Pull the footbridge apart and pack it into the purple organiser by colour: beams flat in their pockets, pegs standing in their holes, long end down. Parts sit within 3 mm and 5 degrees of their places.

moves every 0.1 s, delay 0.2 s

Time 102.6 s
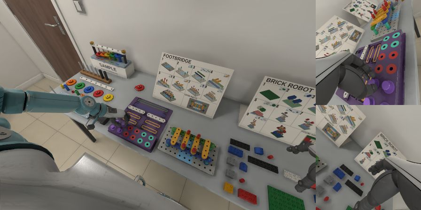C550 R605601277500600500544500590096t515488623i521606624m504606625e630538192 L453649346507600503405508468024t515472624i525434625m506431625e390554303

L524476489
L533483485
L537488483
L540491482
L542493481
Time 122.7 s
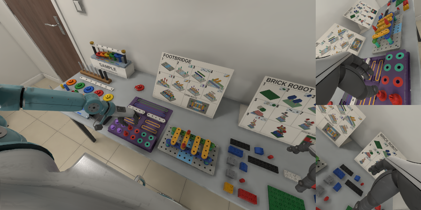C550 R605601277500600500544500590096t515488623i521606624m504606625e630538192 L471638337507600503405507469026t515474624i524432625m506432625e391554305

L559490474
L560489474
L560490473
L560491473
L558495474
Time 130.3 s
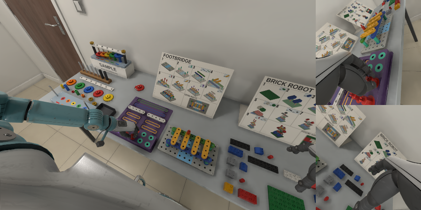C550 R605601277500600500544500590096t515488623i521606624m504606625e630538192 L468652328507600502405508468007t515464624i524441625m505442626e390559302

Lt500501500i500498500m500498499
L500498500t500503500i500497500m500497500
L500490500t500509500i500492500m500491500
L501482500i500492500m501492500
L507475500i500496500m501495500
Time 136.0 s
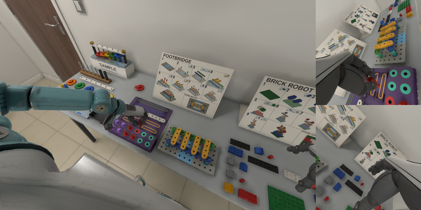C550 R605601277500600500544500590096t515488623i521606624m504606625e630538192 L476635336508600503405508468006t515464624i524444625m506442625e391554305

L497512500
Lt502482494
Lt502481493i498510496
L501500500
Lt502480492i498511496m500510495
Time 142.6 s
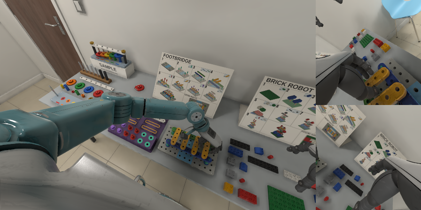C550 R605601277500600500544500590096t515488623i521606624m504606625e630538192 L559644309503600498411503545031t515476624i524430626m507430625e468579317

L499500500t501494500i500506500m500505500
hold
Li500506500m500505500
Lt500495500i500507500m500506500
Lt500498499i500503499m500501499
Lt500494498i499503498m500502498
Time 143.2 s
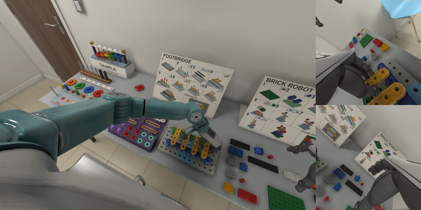C550 R605601277500600500544500590096t515488623i521606624m504606625e630538192 L558644309503600498411503545021t515472625i524436626m507436626e468579317

Lt501489497i499504498m499503498
Lt501488497
L500497500i499505499
L500491500m500505499
L496483502500498500500i499506498
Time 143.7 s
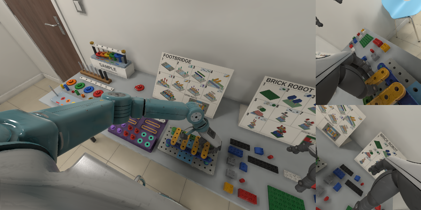C550 R605601277500600500544500590096t515488623i521606624m504606625e630538192 L558644309503600498411503545020t515471624i524436626m506435625e468579317

L490477505500496500500
L478477511500492500500
L464483518500487500500
L452492524500483500500
L446500527500479500500
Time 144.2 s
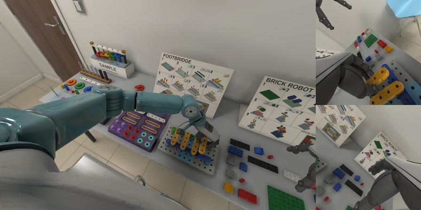C550 R605601277500600500544500590096t515488623i521606624m504606625e630538192 L549634313503600499406503534020t515471624i524436625m506435625e456575323

L444504528500476500500
L444507528499473501500
L444507528499472500500
L444507528500471500500
L444506528500470500500
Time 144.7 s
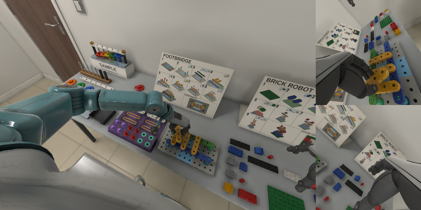C550 R605601277500600500544500590096t515488623i521606624m504606625e630538192 L520636328503600500401503490020t515471624i524436625m506435625e424574319

L444506528500470501500
L444507528500470501500e463488482
L444507528500471500500
L444507529500472500500
L444507528500474500500
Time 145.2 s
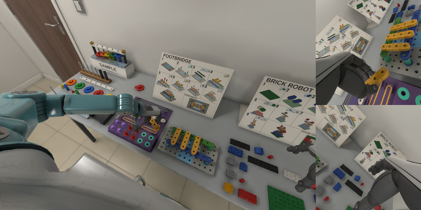C550 R605601277500600500544500590096t515488623i521606624m504606625e630538192 L490639343503600502420503440020t515471624i524436625m506435625e403569309

L446510527500476500500
L449515526500479500500
L457522522500484501500
L469528516500489501500
L483530508500493500500
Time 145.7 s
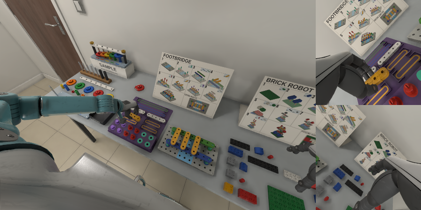C550 R605601277500600500544500590096t515488623i521606624m504606625e630538192 L461647358501600502452502412020t515471624i524436625m506436625e394565303

L494527503
L500518501
L500508500
hold
hold
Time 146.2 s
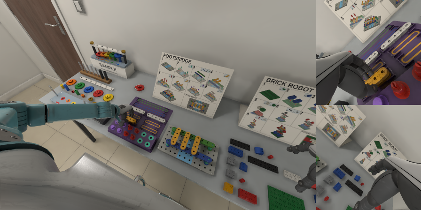C550 R605601277500600500544500590096t515488623i521606624m504606625e630538192 L459657359502600502455503411020t515471624i524436625m506436625e396571301

hold
L501501500501499500500
L501502500501498500500
L501503500500498500500
L501504500
hold
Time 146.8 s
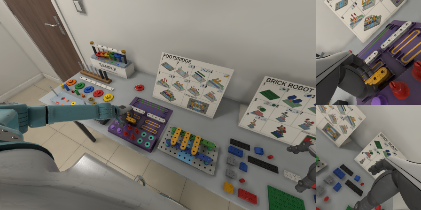C550 R605601277500600500544500590096t515488623i521606624m504606625e630538192 L459658359502600503457503410020t515471624i524436625m506436625e397572301

L500503499
hold
hold
hold
L500500499
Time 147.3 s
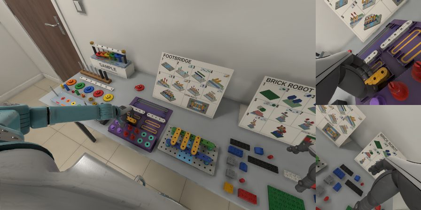C550 R605601277500600500544500590096t515488623i521606624m504606625e630538192 L459658360502600503457504410020t515471624i524437625m506436625e397573301

L500497498
hold
L499501500
L500504500
L500505500
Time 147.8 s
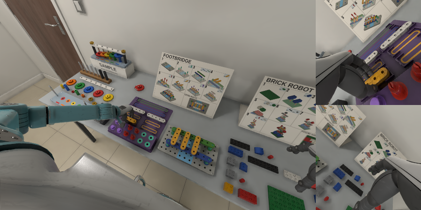C550 R605601277500600500544500590096t515488623i521606624m504606625e630538192 L459658359501600503457503410020t515471624i524436625m506436625e396572301

L500503500
hold
hold
hold
Lt502490497i499504499m500505497
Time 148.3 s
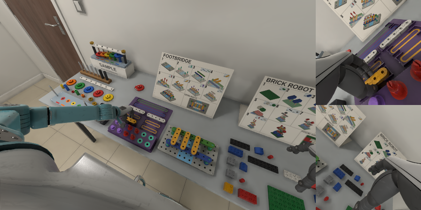C550 R605601277500600500544500590096t515488623i521606624m504606625e630538192 L459659359501600503457503410020t515471624i524436625m506436625e397573300

hold
hold
hold
hold
hold
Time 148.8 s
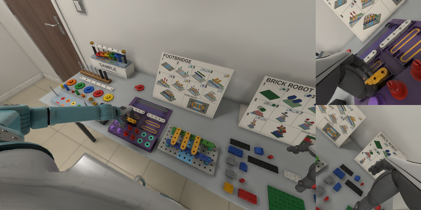C550 R605601277500600500544500590096t515488623i521606624m504606625e630538192 L459659359501600503457503410020t515471624i523436625m507436625e397573300

hold
hold
hold
hold
hold
Lt501492498i500503499m500503499
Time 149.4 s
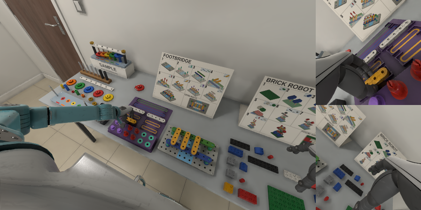C550 R605601277500600500544500590096t515488623i521606624m504606625e630538192 L459659359501600503457503410020t515471624i523436625m507436625e397573300

L500501500t500497500i500501500m500501500
Lt500501500i500499500m500499500
Lt500501500i500499500m500499500
Lt500502500i500498500m500498500
hold
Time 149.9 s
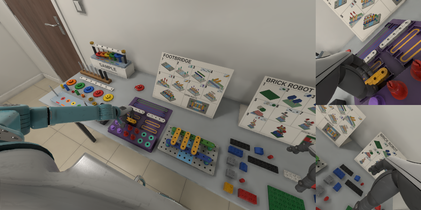C550 R605601277500600500544500590096t515488623i521606624m504606625e630538192 L459659359501600503457503410022t515472624i524435625m507435625e397573301

Lm500499500
hold
hold
hold
Lt501501499
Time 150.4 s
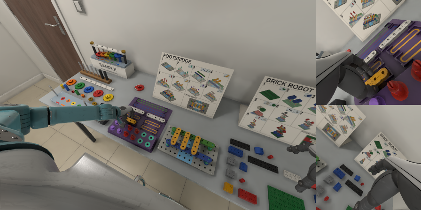C550 R605601277500600500544500590096t515488623i521606624m504606625e630538192 L459659359501600503457503410025t515473624i524434625m507433625e397573301

L500501501
L500499501
L500492500
L501484499
L505476498500502500500t500499500
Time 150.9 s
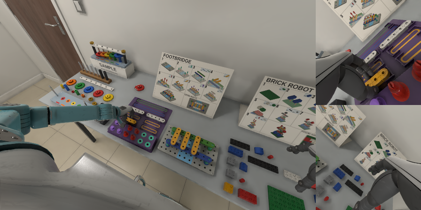C550 R605601277500600500544500590096t515488623i521606624m504606625e630538192 L459658359501600503457503410026t516475624i524434625m507433625e397572301

L513471494500506500500i500499500e494482507
L527472487500512500500t499500501m500499500
L540476480500517500500
L549482475500523500500
L552486473500527500500
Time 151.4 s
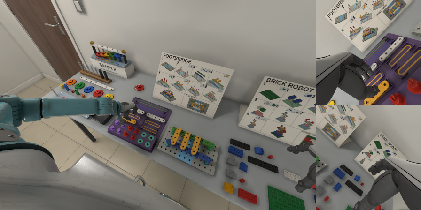C550 R605601277500600500544500590096t515488623i521606624m504606625e630538192 L472644352502600503440503420027t515474624i524433625m507433625e395566304

L553489473500529500500
L553490473499531500500
L553489474499532500500
L553489474500533499500e534501524
L552490474500533499500
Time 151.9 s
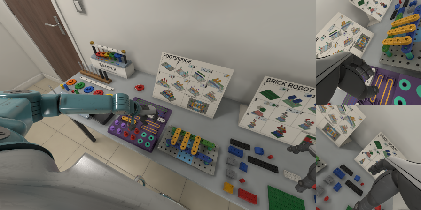C550 R605601277500600500544500590096t515488623i521606624m504606625e630538192 L497638339502600501409502458027t515474624i524433625m507433625e407570312

L552490474500532500500
L553490473500531500500
L554490473500530500500
L554491472500528500500
L552494473499525500500
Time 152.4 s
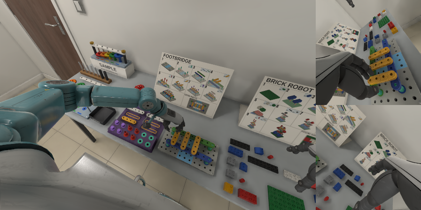C550 R605601277500600500544500590096t515488623i521606624m504606625e630538192 L525633325503600500401503514027t515474624i524433625m507433625e431571324

L546502476500519500500
L537510481500514499500
L521515489500508499500
L508517496
L501511500
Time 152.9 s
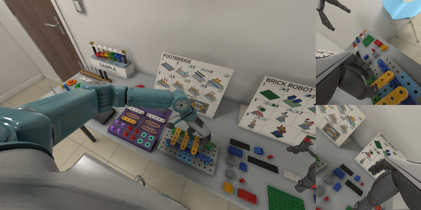C550 R605601277500600500544500590096t515488623i521606624m504606625e630538192 L547635314503600498411503545027t515474624i524433625m507432625e455574323

L500504500
hold
hold
L500506499t500502500i500498500m500498500
L500511499
L500513499i500498500
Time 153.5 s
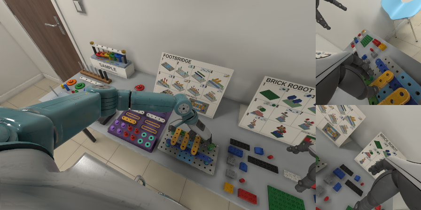C550 R605601277500600500544500590096t515488623i521606624m504606625e630538192 L547638314503600499411503545027t515474624i524433625m507432625e456576322

L500512500
L500509499
L501505500
L501503500
L500501500e501497502
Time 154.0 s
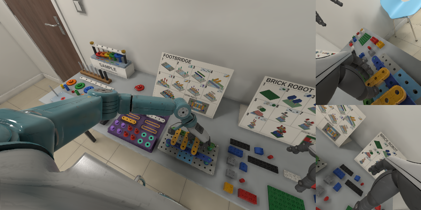C550 R605601277500600500544500590096t515488623i521606624m504606625e630538192 L547644313503600499411503545031t515476624i524430625m507431625e457579320

hold
hold
Lt500496500i500503500m499502500
Lt500494500i500505500m499504500
Lm500504500
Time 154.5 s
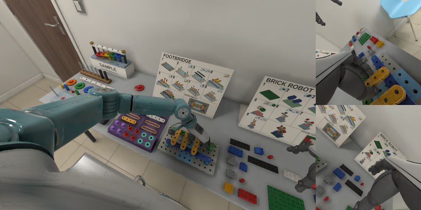C550 R605601277500600500544500590096t515488623i521606624m504606625e630538192 L547645314503600499411503545031t515476624i524430625m507431625e457578321

Lt500495500i500505500m500504500
Lt500501500i500501500m500504500
Lt501497499i500501500m500501500
Lt501493498i499502499m500501499
Lt501488497i499504499m500502499
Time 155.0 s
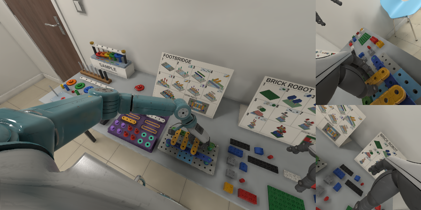C550 R605601277500600500544500590096t515488623i521606624m504606625e630538192 L547645314503600499411503545022t515473625i524435626m506435625e457578321

L500499500i499505498m500504498
L500493500
L499487501500499500500i500506498m500505498
L494481504500496500500
L486477507500491500500
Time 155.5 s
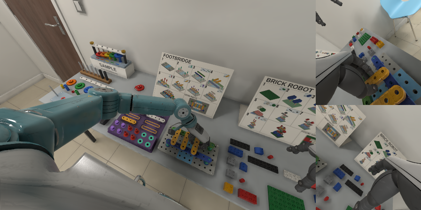C550 R605601277500600500544500590096t515488623i521606624m504606625e630538192 L547643314503600499411503545020t515470624i523435625m507435625e457577322

L474481514500483500500
L463490519500475500500
L458499521499470500500
L458504521499468500500
L460506521500467500500
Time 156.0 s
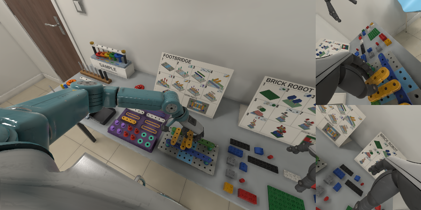C550 R605601277500600500544500590096t515488623i521606624m504606625e630538192 L535635320503600500401503517020t515470624i524435625m507435625e437574323

L462507520500467500500
L463508519500467500500
L463508519500467500500
L462508520500466501500
L461510521500466501500
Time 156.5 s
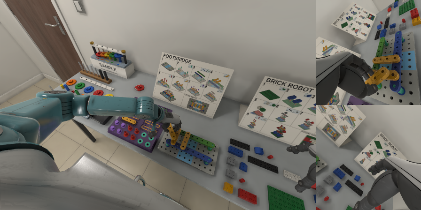C550 R605601277500600500544500590096t515488623i521606624m504606625e630538192 L514638331503600501409503458020t515470624i524435625m507435625e417578314

L459515522500468500500
L460521521500470500500e485504485
L468528516501477500500e493507488
L479531511501484500500
L490529505500492500500
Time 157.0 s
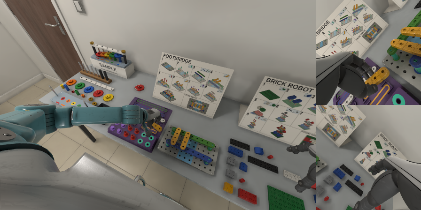C550 R605601277500600500544500590096t515488623i521606624m504606625e631538192 L493646342502600502446503416020t515470624i524435625m507435625e409581305

L498522502
L500513500
hold
hold
hold
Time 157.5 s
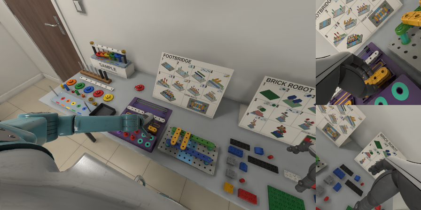C550 R605601277500600500544500590096t515488623i521606624m504606625e630538192 L489657344501600503455503411020t515470624i524435625m507435625e411585302

L501501499500498500500
L500502498500496500500
L500503499
L500503500
L500503500
hold
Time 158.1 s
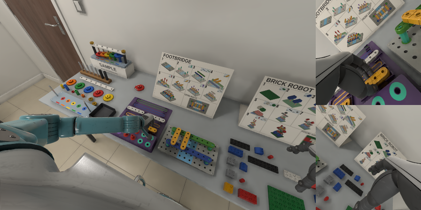C550 R605601277500600500544500590096t515488623i521606624m504606625e630538192 L489658344501600503459503409020t515470624i524435625m507435625e411586301

L500502500
L500501500
hold
hold
Lt501495499i499502500m500502500
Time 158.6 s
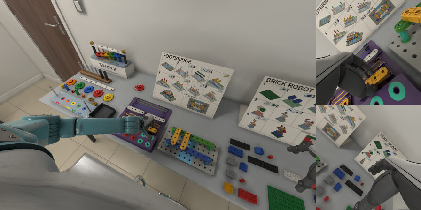C550 R605601277500600500544500590096t515488623i521606624m504606625e630538192 L489659344501600503458503409020t515470624i524435625m507435625e412586301

Lt500499500i500501500m500501500
L500501500t500501500i500499500m500499500
Lt500502500i500499500m500498500
Li500498500
hold
Lt500502500m500500499
